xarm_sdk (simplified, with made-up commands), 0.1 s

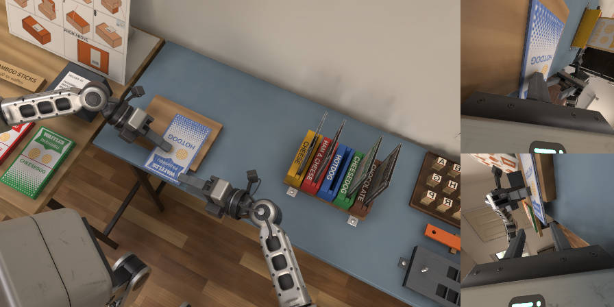R 424 50 50, -21 94 -26, 6 -25 -97, 50. L 467 165 36, 19 -79 -58, 11 -57 81, 0. Base. Camera 254 -224 906, 32 26 -91, 63 -77 0
right.set_servo_cartesian([424.4, 50.2, 49.8, -105.0, 0.0, 12.6])
right.set_gripper_position(385)
left.set_servo_cartesian([467.1, 164.7, 35.5, 125.6, -1.3, 12.6])
left.set_gripper_position(0)
base.move(0.0, 0.0, 0.0)

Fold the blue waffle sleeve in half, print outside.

right.set_servo_cartesian([425.1, 57.5, 46.9, -105.2, 0.2, 12.6])
left.set_servo_cartesian([464.7, 165.0, 17.4, 127.9, 0.0, 12.5])
base.move(-0.1, 0.0, 0.0)
